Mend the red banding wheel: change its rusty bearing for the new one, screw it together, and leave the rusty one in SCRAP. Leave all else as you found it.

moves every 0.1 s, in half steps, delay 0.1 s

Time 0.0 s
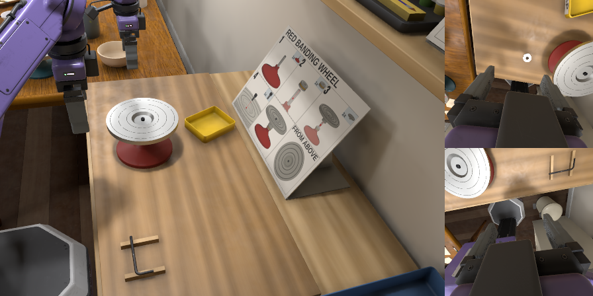C542 R440619398500600500529500404094e411596327 L447639490500600500529500404094e366573512

hold
B500500495
B500500482
B500500464
R500500497 L501500496 B500500446
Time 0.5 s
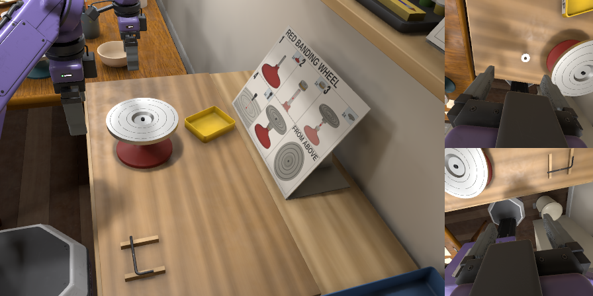C542 R439619396500600500526500403094e409596325 L448639487500600500526500403094e368573512

R499500494 B500500435
B500500428
B500500429
B500500435
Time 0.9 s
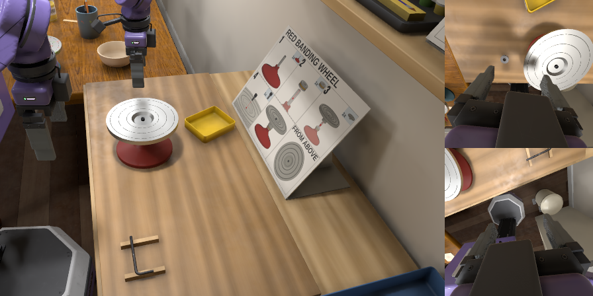C542 R432619377500600500509500400094e391596315 L457639466500600500508500400094e381573505

B500500447
B500500462
B500500480
R500500503 L500500503
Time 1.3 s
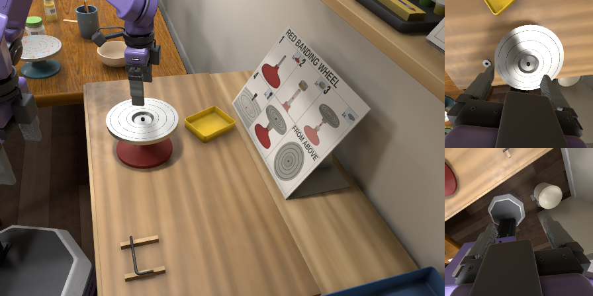C542 R424619365500600500495500400094e373596308 L461639449500600500495500400094e393573498

R502500504 L501500506
hold
hold
hold
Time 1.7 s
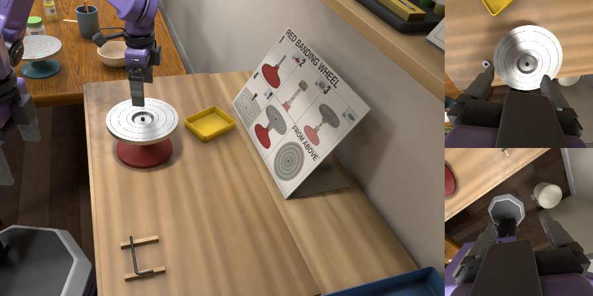C542 R424619365500600500495500400094e372596308 L462639450500600500494500400094e394573497

R504506498498492499460 L492498504500506500466
R513514497497484495460 L482496509500514500500
R522528495493472492460 L468490518500526500500
R529538493493462489463 L456488523500536500500
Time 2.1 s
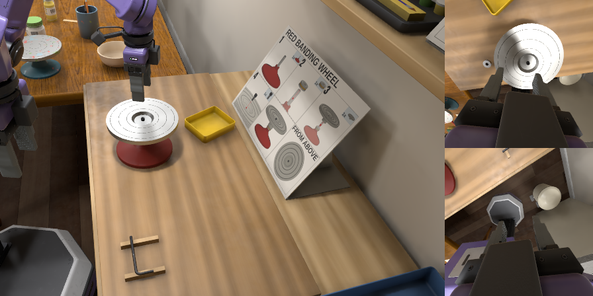C542 R425620365501600499499499400041e372597308 L460639450500600500491500400060e393573498

R533546491492454488500 L446484528500544500500e473502565
R536548491490450487500 L442484530500546500500e478512578
R538550492490448487500 L441482532502548501500e485522588
R540550491489448486500 L440482533502548501500e489530589
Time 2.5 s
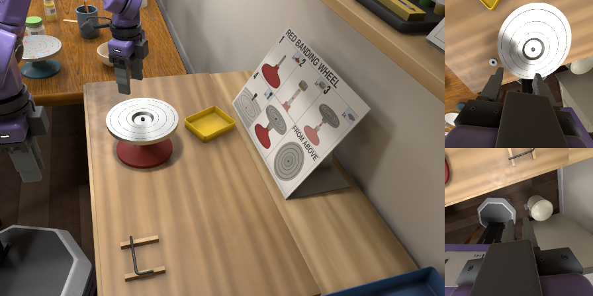C542 R430626364508600496521494402017e376601306 L453637454500600500470500405060e389573507

R540550491490448487500 L440482533502548501500e492536586
R539548490489450486500 L442484530500548500500e493538582
R539548490490450487500 L450486527500540500500e496536569
R538548492489450486500 L460490521502532501500e498530550
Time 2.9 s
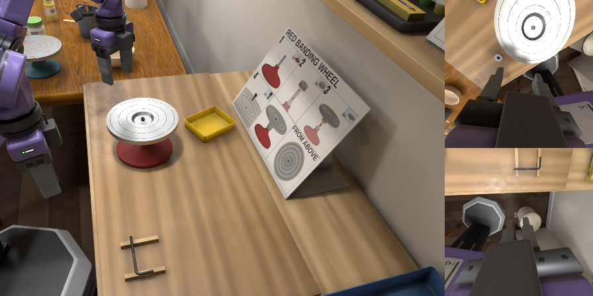C542 R436634362516599493546487412017e379608304 L444634459500600500447500415060e387577520

R539550493490448487500 L476494514502520501500
R539550493490448487500 L487496507
R540550491490448487500
R540548491491448485500
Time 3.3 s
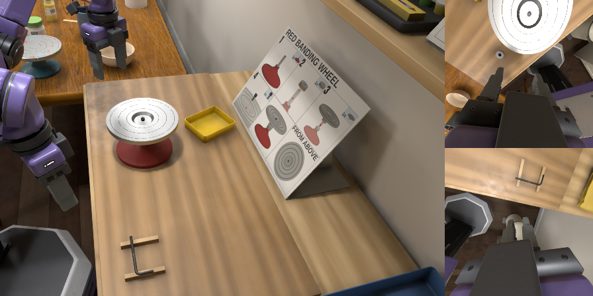C542 R442641361524597494566479428017e380615302 L440633461500600500438500422060e387581526

R539548493490448484500
R539548493490448484500e496550486
R538548495489448486500e493544487
R538550495490450487500e492542488
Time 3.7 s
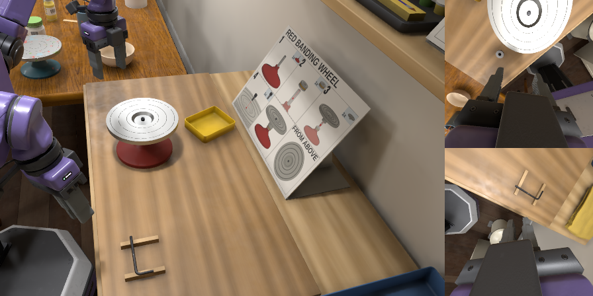C542 R448648360533594496581470449017e380621300 L440633461500600500438500422060e387581527

R538548495490450487500e487538487
R538548495490448487500
R538548495490448484500
R536550493490448484500
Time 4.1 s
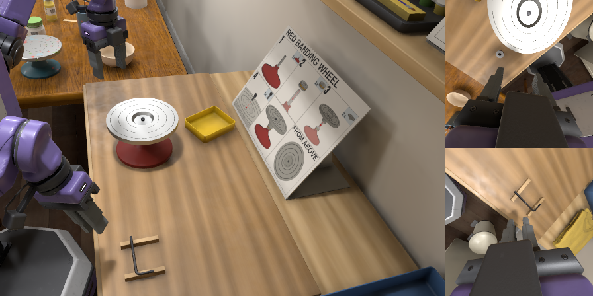C542 R453656359539592501589463474017e379627298 L440633461500600500438500422060e387581526

R536548493490448484500
R537548496489448486500
R537548496490448487500
R537548496490450487500
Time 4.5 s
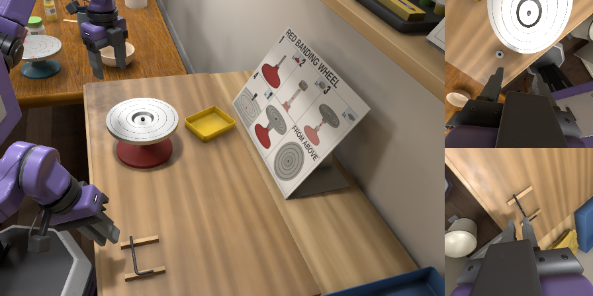C542 R459663358545589507589455500017e376631297 L440633461500600500438500422060e387581527

R531542497492456488500
R524532496493466489500
R515520497496478492500 L500500500
hold
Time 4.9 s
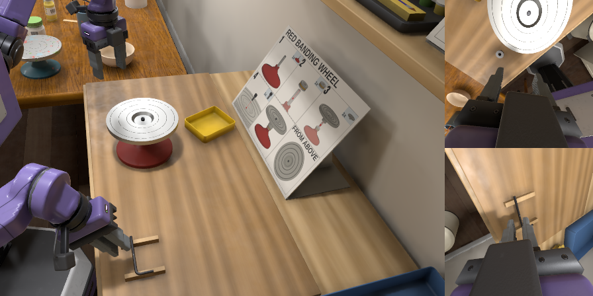C542 R464669358547587514584451522017e375634296 L440633461500600500438500422060e387581527

hold
hold
hold
hold
R506512502499500502496
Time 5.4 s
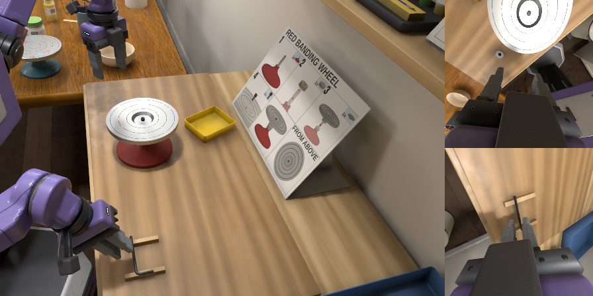C542 R464670358548586515583450525017e374635296 L440633461500600500438500422060e387581526

R513526506
R521540509
R525548510
R522542510
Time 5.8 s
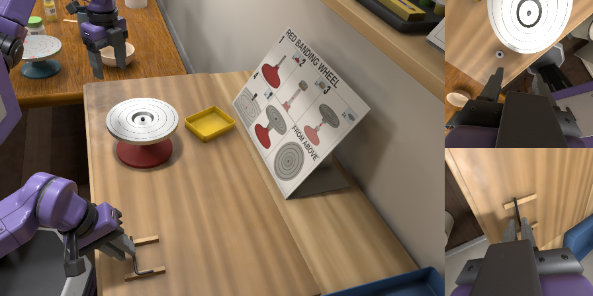C542 R466674358547587514583450525013e376635296 L440633461500600500438500422060e387581526

R518534507
hold
hold
hold
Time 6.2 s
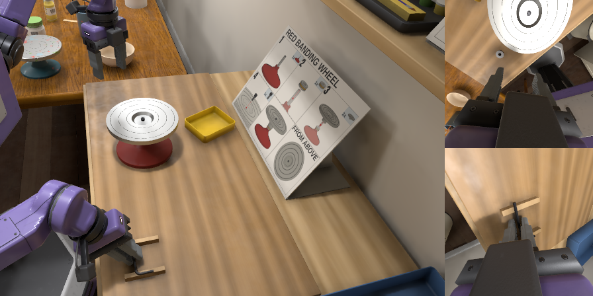C542 R469679359547587514583451525013e379636297 L440633461500600500438500422060e387581526

R500500500500500500487
R500500500
hold
hold
